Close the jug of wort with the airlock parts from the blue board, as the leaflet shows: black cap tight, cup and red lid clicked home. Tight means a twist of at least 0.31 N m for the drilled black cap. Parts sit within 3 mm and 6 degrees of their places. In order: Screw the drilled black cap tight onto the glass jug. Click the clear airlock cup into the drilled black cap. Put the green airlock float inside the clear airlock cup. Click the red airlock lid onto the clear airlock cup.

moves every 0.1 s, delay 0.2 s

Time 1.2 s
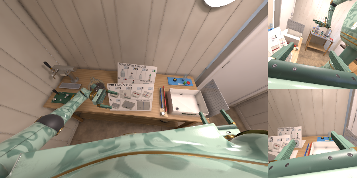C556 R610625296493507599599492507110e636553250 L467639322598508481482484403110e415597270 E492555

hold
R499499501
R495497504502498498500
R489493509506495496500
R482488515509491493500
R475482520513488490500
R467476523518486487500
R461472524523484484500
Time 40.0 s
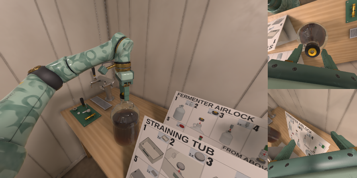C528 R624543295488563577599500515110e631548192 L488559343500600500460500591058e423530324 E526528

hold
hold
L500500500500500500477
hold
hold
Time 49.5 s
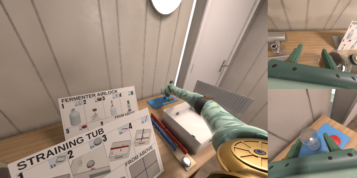C528 R578616443514563577599500483067e582566331 L344548259490564576599500513060e382539158 E462528

R500499500500500500471
hold
hold
hold
hold
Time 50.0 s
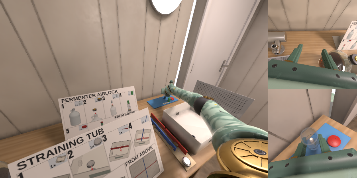C528 R578616443513563576599500483035e582566331 L344548259490564576599500513060e382539158 E462528

hold
R500499499
hold
hold
hold
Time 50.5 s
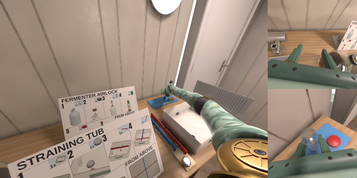C528 R578616443513563576599500483035e582566331 L344548259490564576599500513060e382539158 E462528

R500488499
R500474499
R500459499
R497449498500499500500
R487445490500495500500
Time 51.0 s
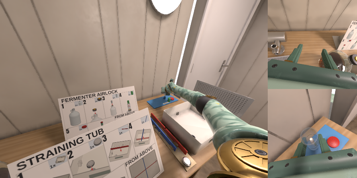C528 R578611443513563577599500483035e584564330 L344548259490564576599500513060e382539158 E462528

R476447481500491500500
R467453474500488500500
R460459470500486501500
R456464467499485501500 L500500499500499500500
R453466464499484500500
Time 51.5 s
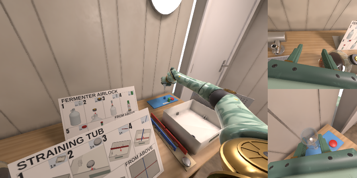C528 R571586437507563578600499491035e594554326 L344548259490564576599500513060e382539158 E462528

R453469463500484500500 L500499499
R452472463500484501500
R452474463499483501500
R451474462499483500500
R450475460500483500500
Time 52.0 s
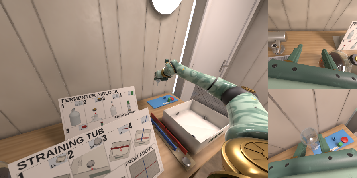C528 R547568419486562577598500518035e600549322 L343548259490564576599500514060e382539158 E462528

R450477459500483500500
R450478458499482501500e490496508
R451479458499482501500
R451481457500482500500
R450482455500482500500
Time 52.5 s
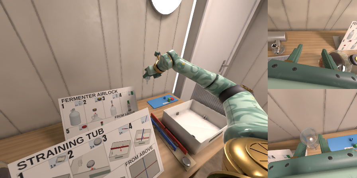C528 R519554395461563568587500550035e597547324 L343548259490564576599500514060e382539158 E462528

R450484455499482500500
R450485454499482501500
R451487453500482501500
R452488453500482500500
R453489452500482500500
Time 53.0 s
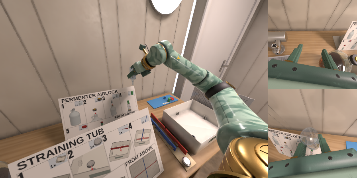C528 R495546374444563554569500573035e586547331 L343548259490564576599500514060e382539158 E462528

R453491452499482501500
R453492451499482501500e464493510
R453493451500481500500e459494509
R454493451500481500500e456496507
R453494451500481501500
